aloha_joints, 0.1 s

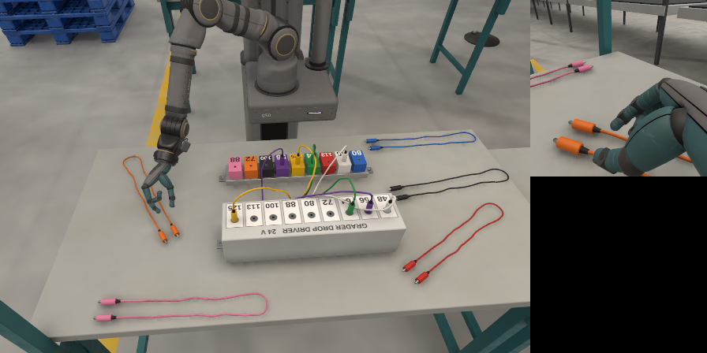R joints 68 54 22 101 135 26 -117, 501 -334 47, 63 31 -71, 48 -87 5, 14, tips 13 21 104, 13 58 106, 5 37 63. Torso joints 583. Base. Camera 1088 -101 748, -69 4 -72, 7 100 -1
[1.180, 0.934, 0.377, 1.759, 2.364, 0.450, -2.041, 0.17, 0.013, 0.021, 0.104, 0.013, 0.058, 0.106, 0.005, 0.037, 0.063, 0.583, 0.000, 0.000, 0.000]

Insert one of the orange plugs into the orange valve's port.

[1.174, 0.938, 0.372, 1.758, 2.374, 0.455, -2.046, 0.18, 0.013, 0.020, 0.104, 0.012, 0.058, 0.105, 0.005, 0.037, 0.063, 0.583, 0.000, 0.000, 0.000]
